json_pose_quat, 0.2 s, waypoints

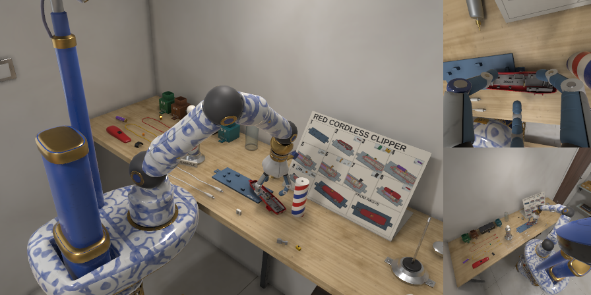R 451 -131 59, 3 20 -98, -52 -83 -18, 74, tips 0 -45 147, 39 22 147, -39 23 147. Base. Camera -381 -848 872, 56 65 -52, 77 -64 1
{"arm": {"position": [0.451, -0.131, 0.059], "rotation": [0.099, -0.957, 0.272, 0.014], "gripper": 0.074, "thumb": [0.000, -0.045, 0.147], "index": [0.039, 0.022, 0.147], "middle": [-0.039, 0.023, 0.147]}, "base": [0.000, 0.000, 0.000]}

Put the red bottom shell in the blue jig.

{"arm": {"position": [0.452, -0.133, 0.048], "rotation": [0.096, -0.959, 0.268, 0.013], "thumb": [0.000, -0.044, 0.146], "index": [0.038, 0.023, 0.147], "middle": [-0.039, 0.022, 0.146]}}
